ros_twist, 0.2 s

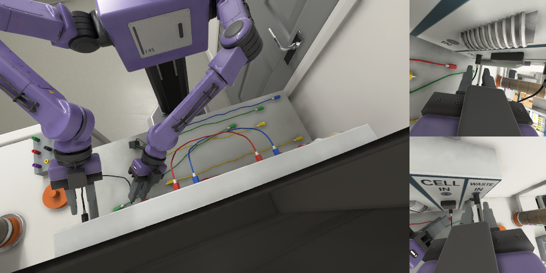R 593 -332 259, 66 -32 -68, -2 -91 42, 25. L 589 -240 122, 52 -64 -57, -1 -67 74, 25. Base. Camera 717 -67 776, -34 13 -93, 34 94 0

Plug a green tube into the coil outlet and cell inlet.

right_twist: {linear: {x: -0.093, y: 0.035, z: 0.025}, angular: {x: 0.07, y: -0.08, z: -0.29}}
right_gripper: {position: 0.025}
left_twist: {linear: {x: -0.084, y: 0.056, z: -0.016}, angular: {x: 0.18, y: 0.14, z: 0.38}}
left_gripper: {position: 0.025}
cmd_vel: {linear: {x: 0.000, y: 0.000}, angular: {z: 0.00}}
